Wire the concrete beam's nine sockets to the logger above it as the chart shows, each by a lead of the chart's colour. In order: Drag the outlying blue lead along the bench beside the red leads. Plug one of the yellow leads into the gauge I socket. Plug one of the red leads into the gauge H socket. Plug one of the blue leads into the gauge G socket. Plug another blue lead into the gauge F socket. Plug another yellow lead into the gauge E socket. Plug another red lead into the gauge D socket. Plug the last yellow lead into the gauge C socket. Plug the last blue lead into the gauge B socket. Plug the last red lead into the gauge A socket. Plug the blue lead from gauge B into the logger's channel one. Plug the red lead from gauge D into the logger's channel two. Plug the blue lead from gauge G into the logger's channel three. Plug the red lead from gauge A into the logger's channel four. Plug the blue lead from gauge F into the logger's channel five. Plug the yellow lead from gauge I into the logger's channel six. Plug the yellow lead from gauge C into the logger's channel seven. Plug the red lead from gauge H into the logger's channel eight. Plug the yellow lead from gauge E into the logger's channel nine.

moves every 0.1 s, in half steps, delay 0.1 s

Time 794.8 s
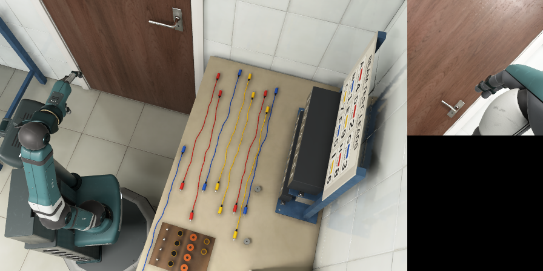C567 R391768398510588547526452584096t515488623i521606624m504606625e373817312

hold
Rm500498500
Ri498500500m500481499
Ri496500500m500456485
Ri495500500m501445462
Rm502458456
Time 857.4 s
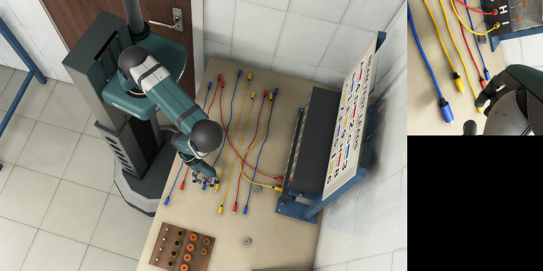C567 R495889355487585448597500476012t517527606i518566607m507543574e497761358

R505540505500498500500
R505538504
R503532503t500505500i500495500
R501524502
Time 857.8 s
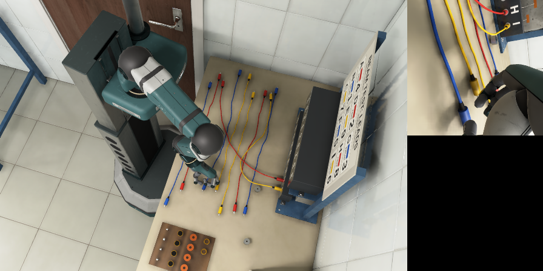C567 R495897356488585448597500477012t517527606i518566607m507543574e497769359

R500518500
R500510500500500500500i500495500
Rt500501500
Rt500502500i500496501
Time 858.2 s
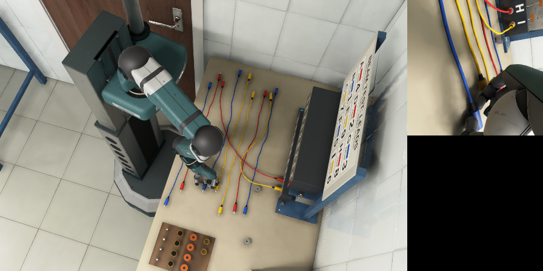C567 R496900356488585448597500477005t517532606i518560607m507543574e497773359

Rt501499500i500500501
Rt501505497i501495497m500500499
Rt502511494i502489494m500500497
Rt502515491i503486491
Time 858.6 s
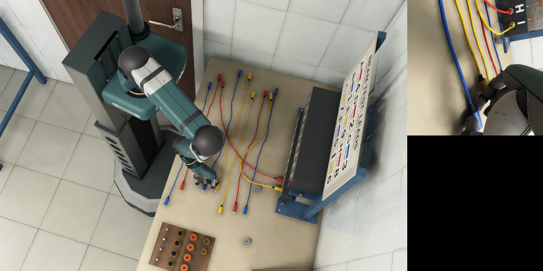C567 R496900356488585448597500477003t517533606i518558607m507543574e497773359

R500500500t502514492i503487492m500500497
Rt502516492i503485492m500500497
Rm500500497
R500498500t501512494i502488494m500500497
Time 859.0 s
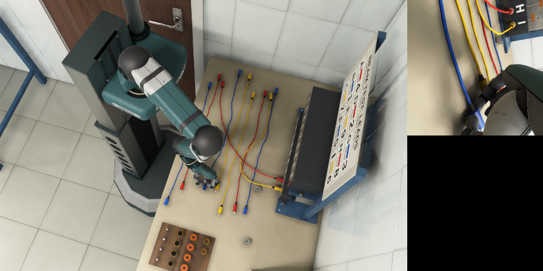C567 R496900356488585448597500477002t518534606i519558607m507544569e497773359

R500484500t502513493i503487493m500500497
R504468501499498502500i502488493m500500497
R517456507498490506500t501508496i502492496m500500497
R534454513499480510500t500507497i501494497m500500497
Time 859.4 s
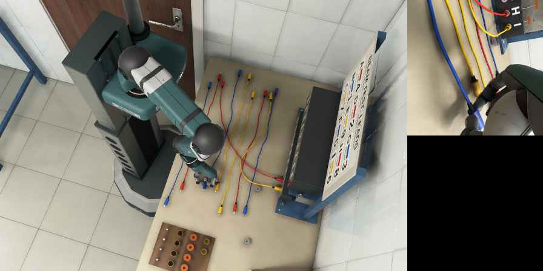C567 R496895356488585448598501479001t518534606i520557607m507544566e498769359

R551460520498470516500
R562470525496460522500m500501498
R565480528494456523500
R565486528493456525500t501507496i501492496
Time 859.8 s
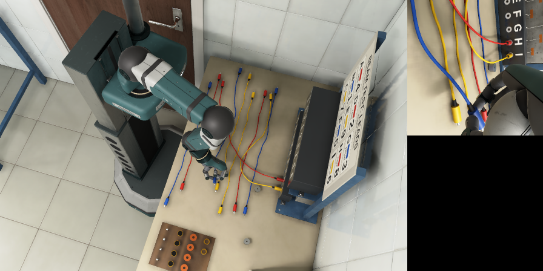C567 R507887360490582443599514503002t517534606i518558608m507544563e505756367

R565490528493456525500i501493497
R565492528493454525500i501492496
R563494527493454525500t501509495i502491495
R564494526493456525500t501511495i502489494
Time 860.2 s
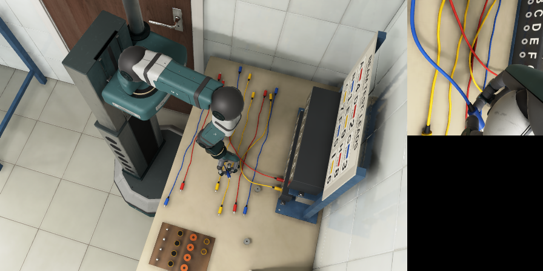C567 R521885365496577436588533534002t517534606i518558608m507545562e511747378

R564496526493456525500t502513493i503488492
R564496526493454525500t502514492i503486491
R568498525493454525500t502516491i503485491
R572500524494454523500
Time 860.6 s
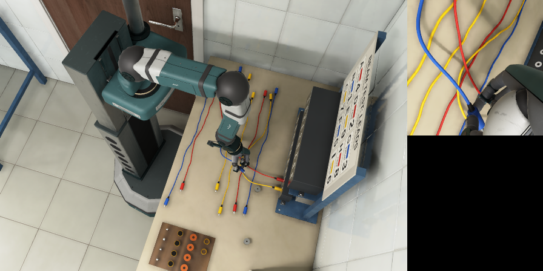C567 R535884370505573432565550558002t518534606i518558607m507545562e515742387

R577504521494456523500
R582508518494456521500
R586512511495462519500
R586516503496470515500
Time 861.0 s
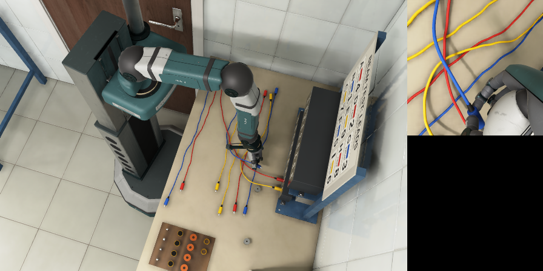C567 R552886374516571432533561572002t518534606i519557608m507545562e518743394

R578522496498482508500
R563522490499494502500
R546518492
R531512494
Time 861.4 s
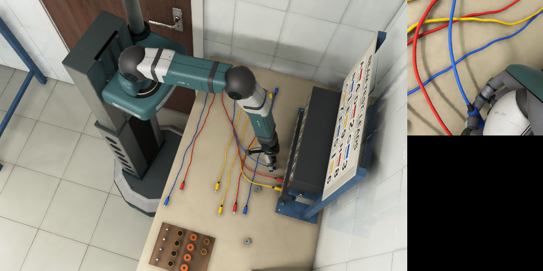C567 R567890372519572433522564574002t518534606i519557608m507545562e521751397

R515506498t502512494i502488493
R504502499t501508496i501492495m500501499
Rt501506497i501493496
hold
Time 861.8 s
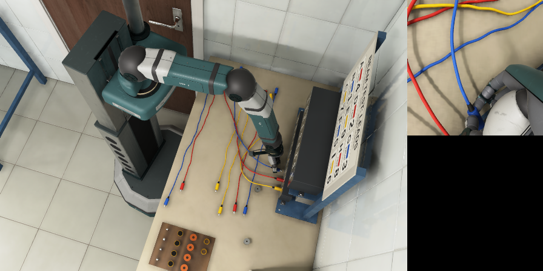C567 R570891371519572433522564574002t518534606i519557608m507545562e522754397

R500500500500498500500m500500501
R504500499499492504500
R509502496498488506500
R514500495499490504500
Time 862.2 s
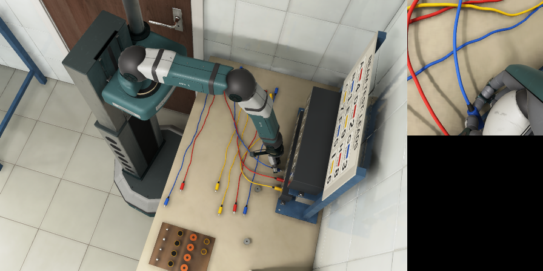C567 R571891371521571433517565574003t518534606i519557608m507545563e522755397

R511500497
R511500497
R509500496
R509498496
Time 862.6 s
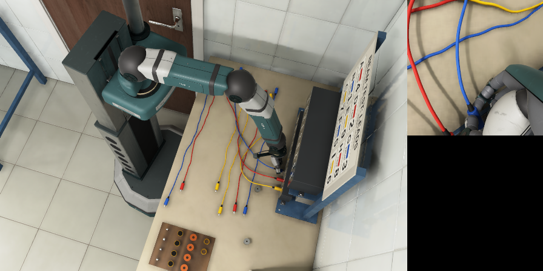C567 R573892371521571433515565574003t518534606i519557608m507546563e522756397

R509500496
R511500497t501507496
R514498495t500509496i501491495
Rt500511495i501490494
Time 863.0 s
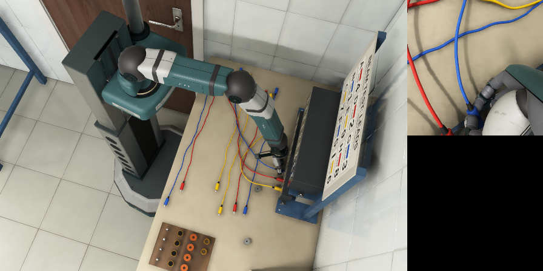C567 R575892370521572433515565575003t519534606i519557607m507545563e522757397

Rt500512494i502488493
Rt500514493i503487492
Rt500516492i503485491
hold
R510498494
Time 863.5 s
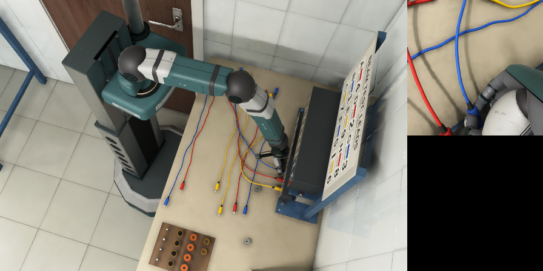C567 R575892370521572433515565575002t519534606i518558607m507545563e522758397

R514498493i503485490
R517496492
R519494493
hold
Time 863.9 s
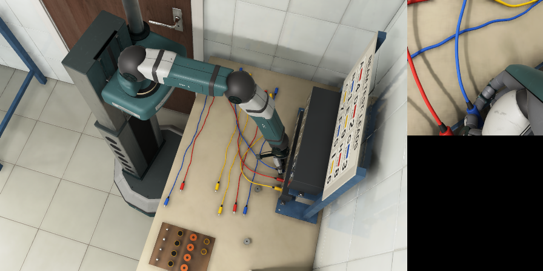C567 R576892370521572433515565575002t520535606i518558607m507546563e522758397

hold
hold
hold
hold
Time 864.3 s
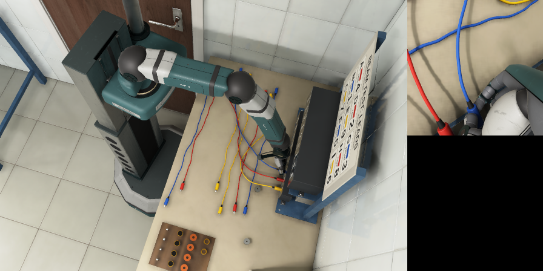C567 R577891369521572433515565575001t520535606i518558607m507546563e522758397

hold
R502498499t499507496i502491495
R498500501t500501500i500499500
Rt500498501i500502500
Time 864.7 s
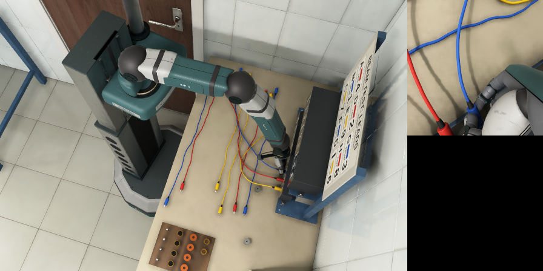C567 R577891369522571433515565574002t520535606i518558608m507546563e522758397

R495498503t500496501i499504500
R487486509t499494500i499508499m500499503
R478472513501504498500t498493500i499508499m500499506
R467460499504518495500t498496500i499504500
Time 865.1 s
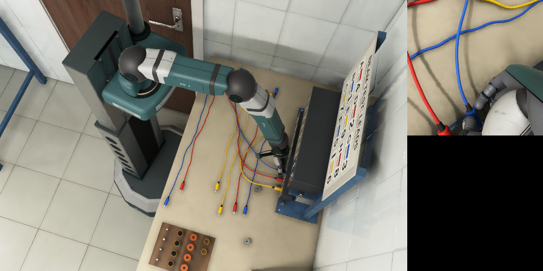C567 R575889371522571433516565575010t519530607i518564607m507545564e522756397

R458454480505534489500m499500506
R456458465507546483500m499500505
R458464457509552482500m500499505
R460472456511554482500m500500502
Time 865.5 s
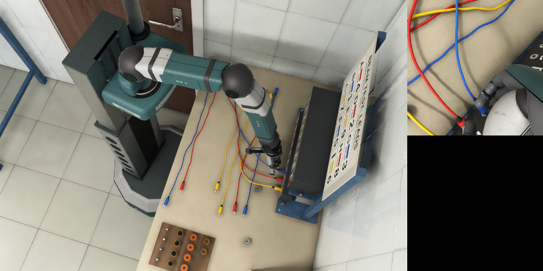C567 R566880366510573432541559569014t518527607i517567608m506544572e519744394

R463478455511554482500m500500502
R463486455512554480500m500500501
R465490453510552478500
R465496453510552478500
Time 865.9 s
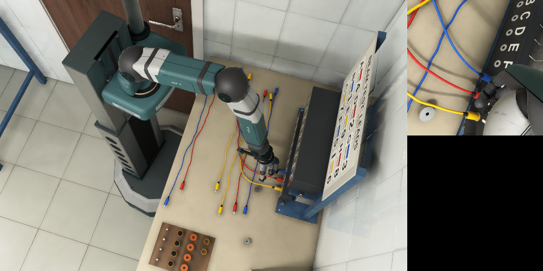C567 R557876357495578438574545550013t518527607i517567608m506544574e514738388

R465500453512552478500
R466504451513552476500
R466508451511552476500
R464510451511550476500
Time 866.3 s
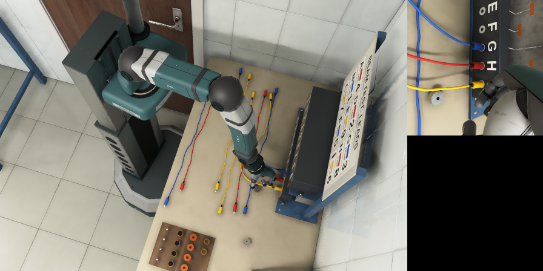C567 R550877348486585449594527520013t518527607i517567608m506544574e510738380

R462512448511550474500
R461516446511550474500
R459522445511546476500
R460528448508540479500
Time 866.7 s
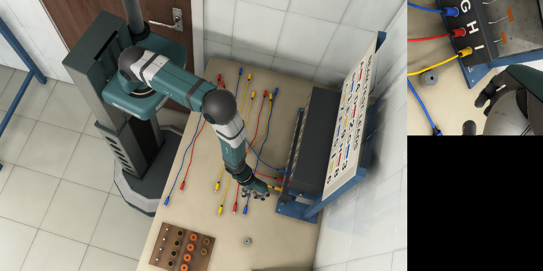C567 R542880338486592462599509485013t518527607i517567608m506544574e506741372

R466530451505532483500
R475530462503520490500
R482526474501508498500
R491516487
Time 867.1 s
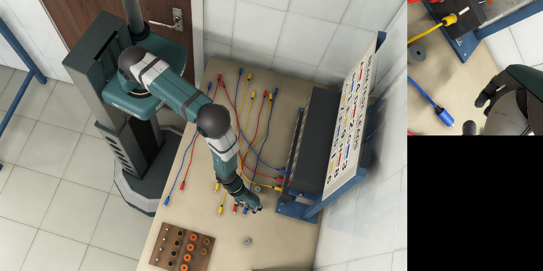C567 R536887329488594468594500466013t518527607i517567608m506544574e502749365

hold
R498500499500500500500
hold
R500500500
R505510505
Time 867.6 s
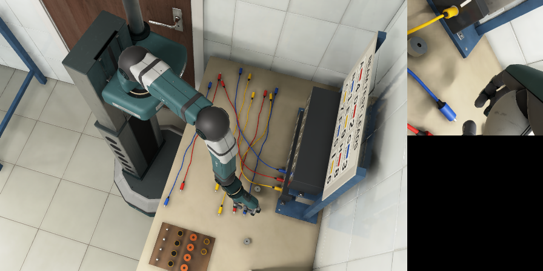C567 R535888328488594468594500465013t518527607i517567608m506544574e501751363

R508520510500498500500
R507532514498496499500
R507538514498496499500
R504538509
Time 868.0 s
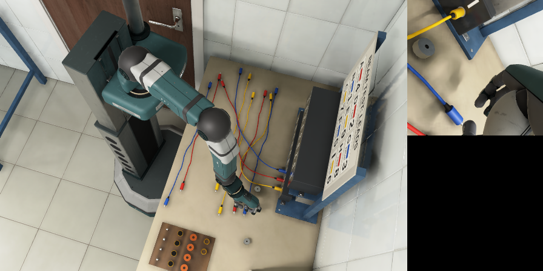C567 R536892330489594468594500467013t518527607i517567608m506544574e502755364

R503532505t500505500i501495500
R501524502
R499516502i501495500
R500514500i500495500
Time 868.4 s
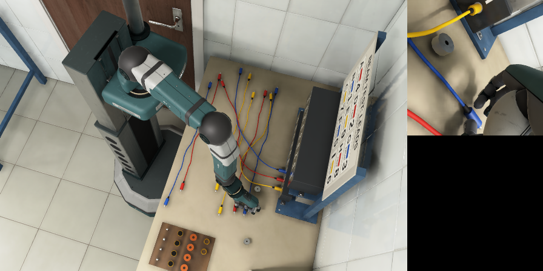C567 R537898331489594468595500468009t517530607i518563608m506544574e503761364

R502514501t500502500i500495500
Rt501502500i501495500
Rt501503500i501495500
Rt501500500i500499500
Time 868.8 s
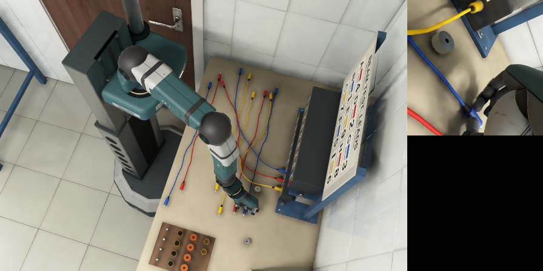C567 R537899330488594468595501468003t516533606i518558608m506544574e503761364

Rt502504497i501494496m500500499
Rt503511494i502488492m500500497
Rt504515492i503484489
Rm500500497
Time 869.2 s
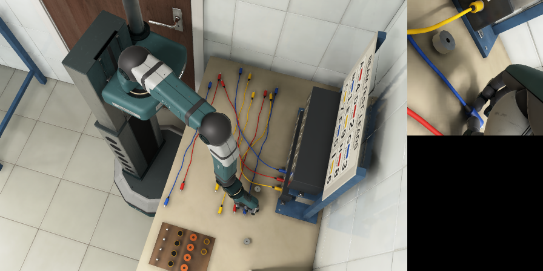C567 R537899331489594468595500468002t516534606i518558608m506544573e503762364

Rm500500497
Rm500500497
Rm500500497
hold
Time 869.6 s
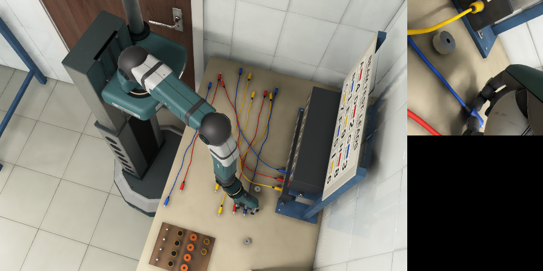C567 R537899331489594467595500468002t516534606i519558608m506544569e503762364

Rm500500497
R499498502
R503482505m500500497
R508462508499494504500t503514492i502486491m500500497
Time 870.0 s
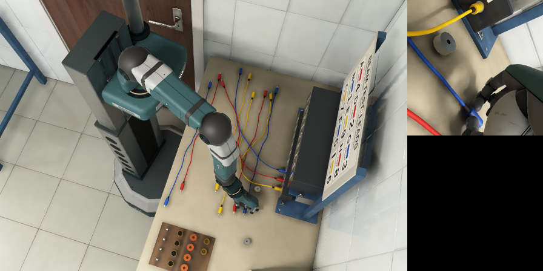C567 R537899331489594468595500468002t517533607i520557608m506544565e503762364

R511446520498486508500t502510494i501490494
R516444533496476514500t501506496i501493496m500501498
R520452547493468519500
R522462558492460521500t500508495i501491496
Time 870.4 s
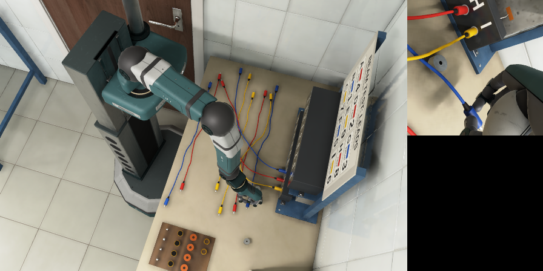C567 R540888336487592464598506480003t518533607i519557608m506544562e505751367

R521472562492458523500i501492496
R521480562491456525500t500507496i501493496
R519488561492456523500
R517492560492456523500
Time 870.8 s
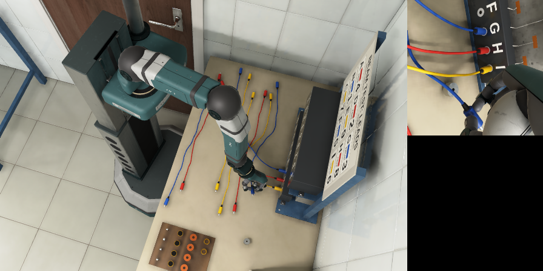C567 R544882349485587453597523511003t518533607i519558608m506545562e509743376

R517496560492454523500
R515498560492454521500
R515500558492454521500
R515502558493454519500
